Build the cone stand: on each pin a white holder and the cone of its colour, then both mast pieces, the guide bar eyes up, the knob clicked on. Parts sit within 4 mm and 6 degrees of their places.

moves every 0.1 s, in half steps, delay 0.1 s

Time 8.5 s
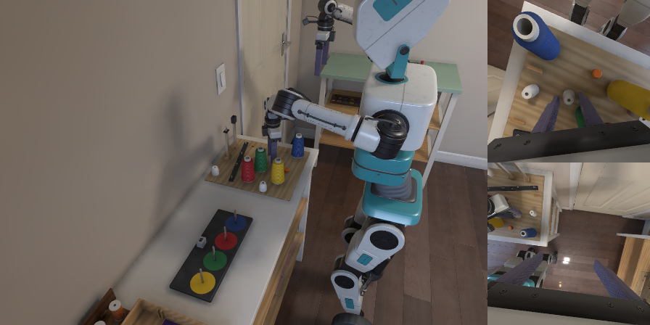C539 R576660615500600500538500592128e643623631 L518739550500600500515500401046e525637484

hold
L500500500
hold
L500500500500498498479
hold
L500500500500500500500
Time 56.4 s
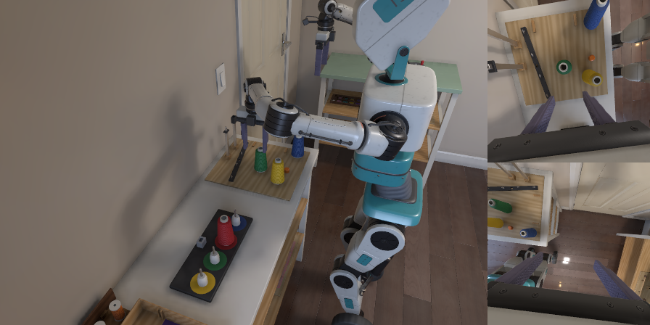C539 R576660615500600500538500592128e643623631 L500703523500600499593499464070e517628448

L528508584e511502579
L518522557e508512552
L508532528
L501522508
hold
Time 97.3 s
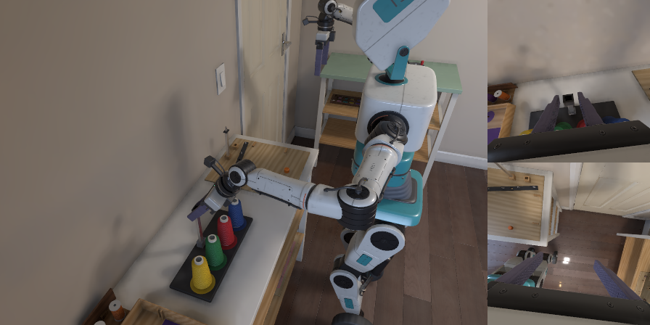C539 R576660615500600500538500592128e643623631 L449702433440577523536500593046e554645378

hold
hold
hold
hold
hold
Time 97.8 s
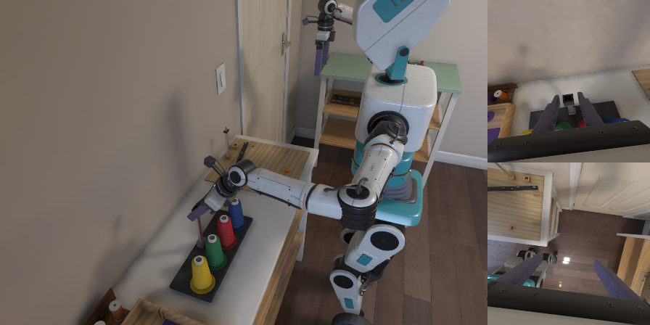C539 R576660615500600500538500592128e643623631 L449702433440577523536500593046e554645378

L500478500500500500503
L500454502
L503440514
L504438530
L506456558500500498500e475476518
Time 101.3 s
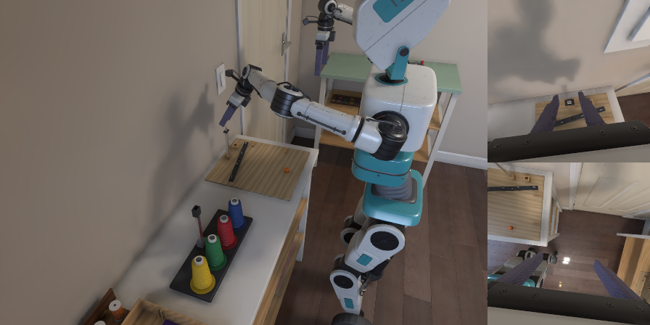C539 R576660615500600500538500592128e643623631 L467696561454587519537500593049e523631478

L502556498
L502552500
L500540500
L500522500
hold
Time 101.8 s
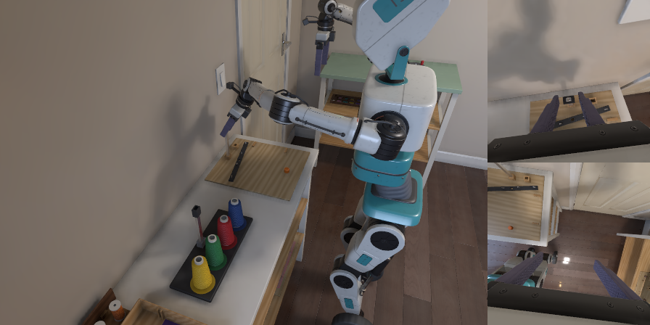C539 R576660615500600500538500592128e643623631 L467708560454587519537500593049e522636478

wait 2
L500498500500500500460
L500500500500500500460
L500500500500500500460
L500500500500500500461
hold
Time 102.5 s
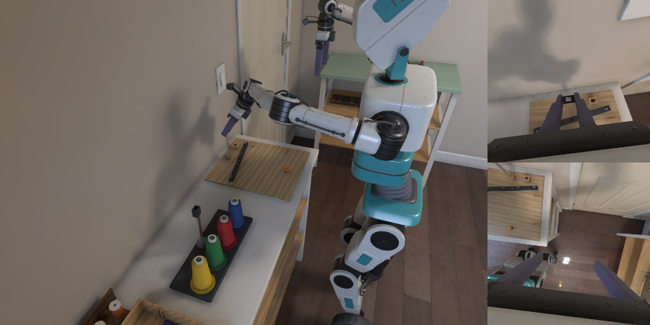C539 R576660615500600500538500592128e643623631 L467708560454587519537500593027e522636478

hold
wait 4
L500478500
L500454496
L496440478
L495440458
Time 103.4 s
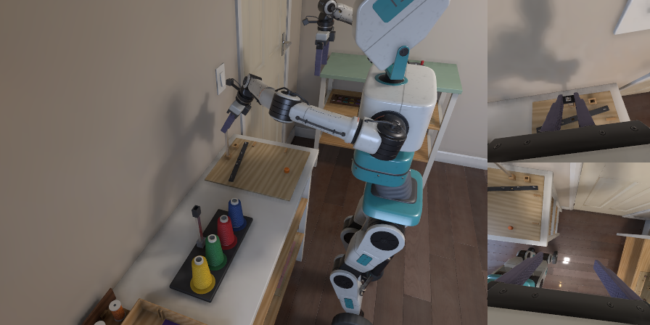C539 R576660615500600500538500592128e643623631 L467700559453587519537500593027e522632475

L491448430e487454429
L488458409
L487462399
L485464397
L485466399
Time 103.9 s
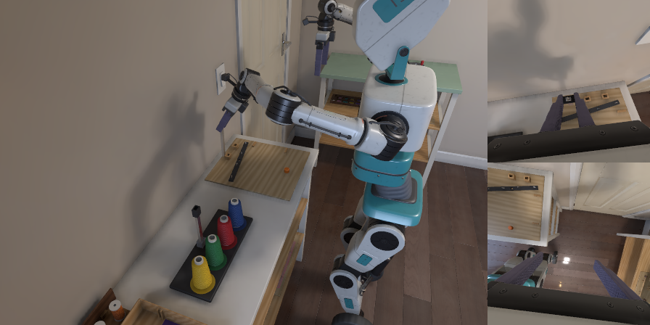C539 R576660615500600500538500592128e643623631 L463688535453586519537500593027e519622451

L487466399
L487464399
L487464399
L487464399e522492414
L485464399e526494418
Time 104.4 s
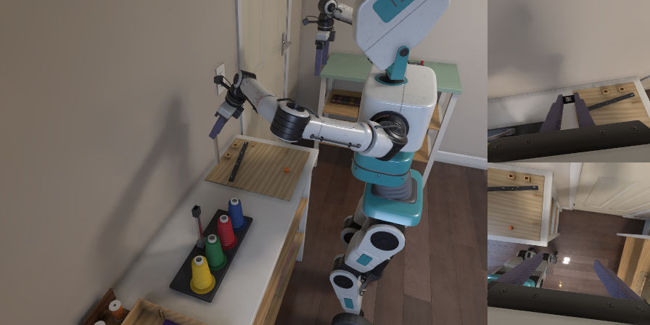C539 R576660615500600500538500592128e643623631 L460678507453586519537500593027e522620426

L485466399e527500424
L487466399
L487464399
L487464399
L485466399
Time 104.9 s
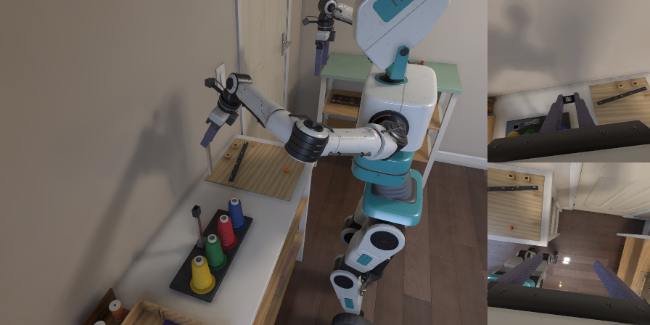C539 R576660615500600500538500592128e643623631 L456668479454587519538500593027e530622406

L485466399
L485464399
L487464399e531504462
L487466399
L485466401
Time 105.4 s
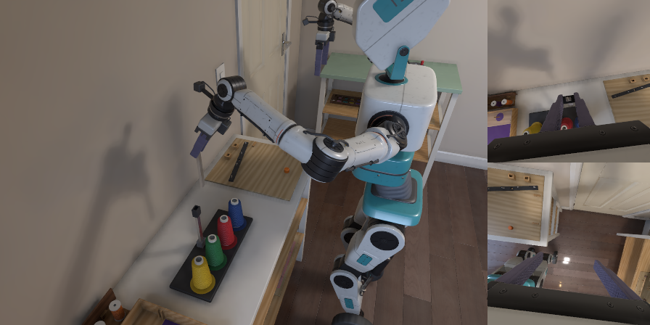C539 R576660615500600500538500592128e643623631 L452659451454587519538500593027e539625394

L485476405
L488490415
L492512444
L496526472
L499522490
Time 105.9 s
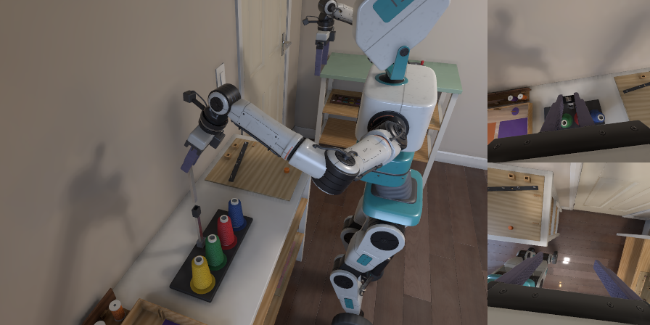C539 R576660615500600500538500592128e643623631 L450658433454587519537500593027e543629389

L500508498
hold
hold
L500510502
L502522502
L502528500
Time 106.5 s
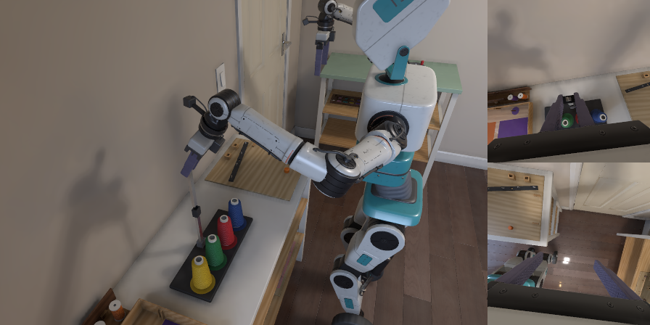C539 R576660615500600500538500592128e643623631 L450661433454587519537500593027e543630388

L500526500
L500528500
L500530500
L500520500
hold
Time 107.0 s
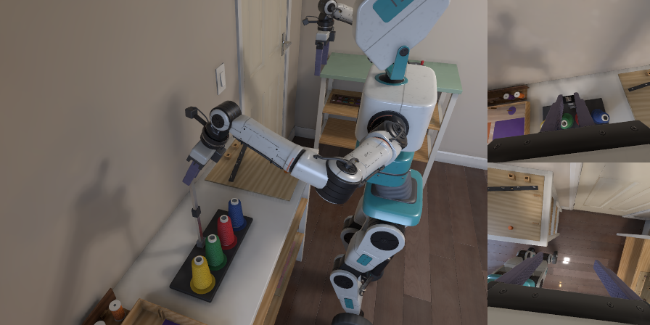C539 R576660615500600500538500592128e643623631 L450668433454587519537500593027e544633386

hold
L500502500500500500521
hold
hold
hold
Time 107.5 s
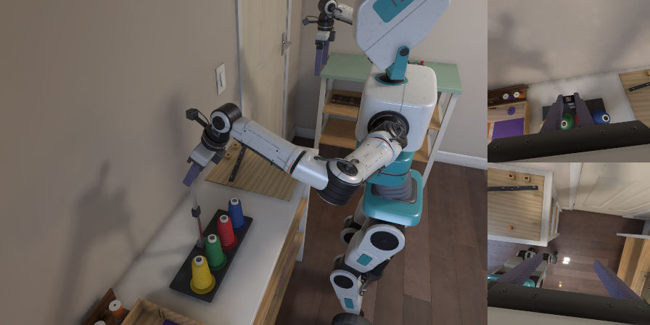C539 R576660615500600500538500592128e643623631 L450669433453587519537500593043e544633386

hold
hold
hold
hold
hold
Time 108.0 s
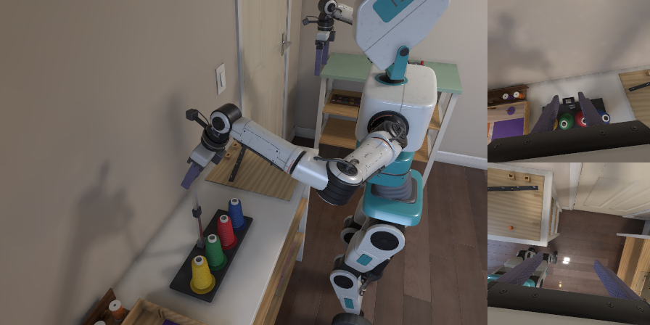C539 R576660615500600500538500592128e643623631 L450669433453587519537500593048e544633386

hold
hold
hold
hold
hold
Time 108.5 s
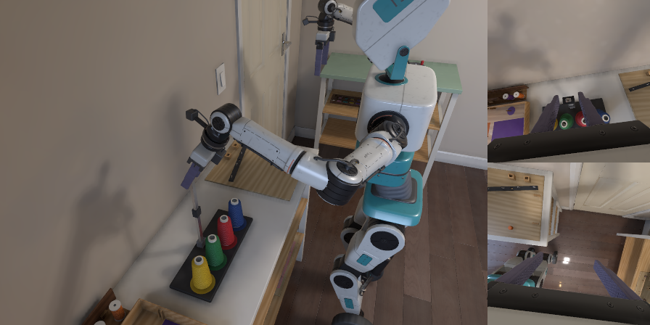C539 R576660615500600500538500592128e643623631 L450669433453587519537500593048e544633386

hold
hold
hold
hold
hold
L500478500
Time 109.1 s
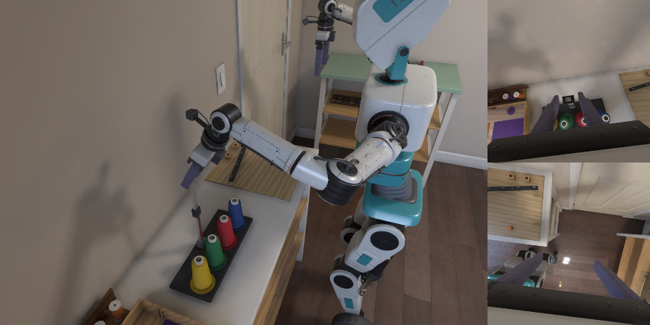C539 R576660615500600500538500592128e643623631 L450669433453587519537500593048e544633386

L500454500
L503434508500502500500
L505430518500506498500e486462523
L509446543498514496500
L517474567496522494500
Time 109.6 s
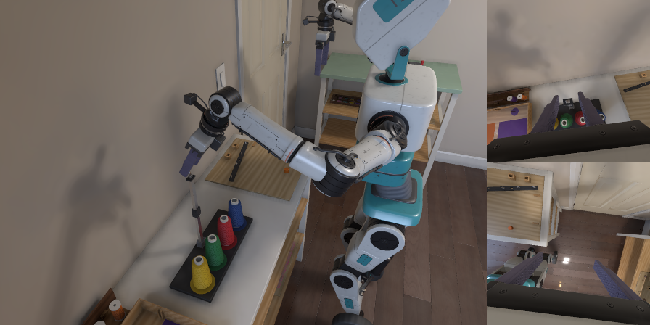C539 R576660615500600500538500592128e643623631 L451654436455587520540500591048e541626391

L522506585496528494500
L522528593498532494500
L522546593497534492500
L522556589495532492500
L522562585496530494500e478500528
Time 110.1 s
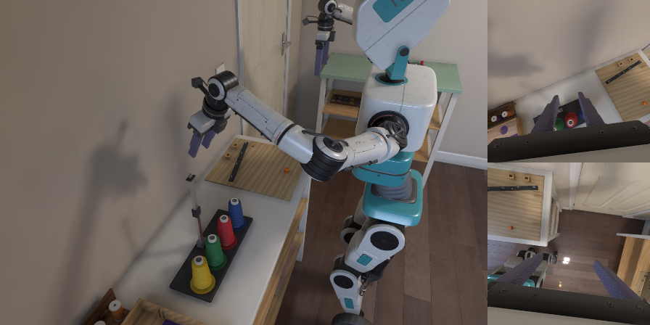C539 R576660615500600500538500592128e643623631 L456660459467590528564500577048e534625399

L524562585496530496500
L524562583496530496500
L522562585496530496500
L520562585496530496500
L522562583494530496500
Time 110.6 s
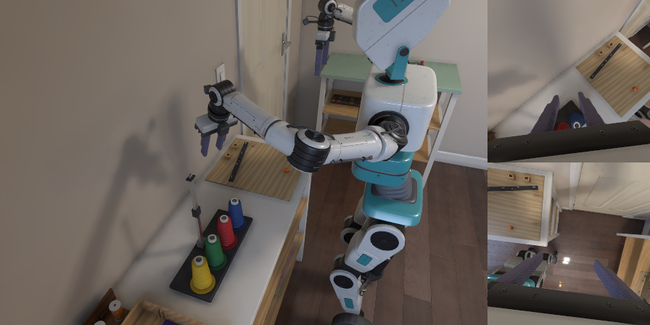C539 R576660615500600500538500592128e643623631 L462675480478593530582500558048e529626407

L522560583494530496500
L522560583494530496500e470508564
L522562583494530496500
L522562581494528498500
L520562581494528498500
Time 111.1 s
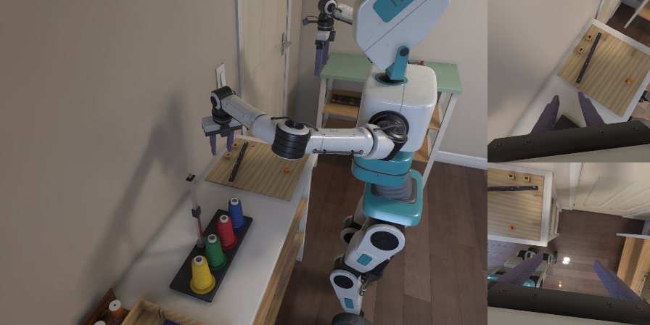C539 R576660615500600500538500592128e643623631 L469694505492596528596500529048e519630428

L520562581494530498500
L522562583494530500500
L522560581494530500500
L520560581494530500500
L520562581494530500500
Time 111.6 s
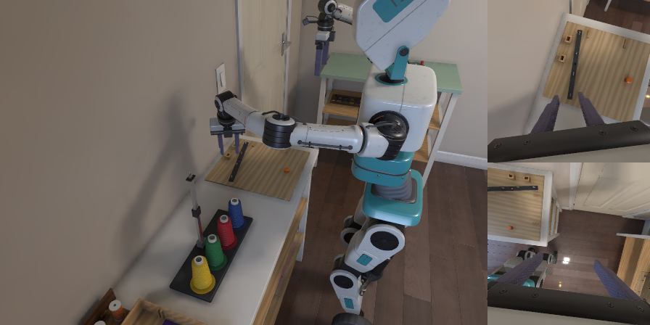C539 R576660615500600500538500592128e643623631 L474711527500597523600499502048e515639452

L519564579492528503500
L517564571494526502500
L512556551496518502500
L506546528498510502500
L501526510
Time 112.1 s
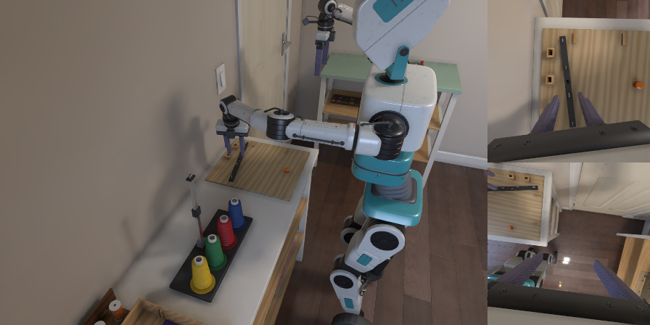C539 R576660615500600500538500592128e643623631 L479728545504598517598499479048e520650474

hold
hold
hold
hold
L500522500500500500492
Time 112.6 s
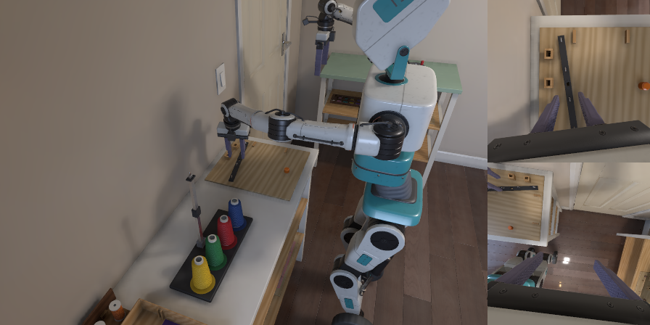C539 R576660615500600500538500592128e643623631 L479730546504598517598500478048e520650475

L500544500
L502554500
L500550500
L500530498
L500510500
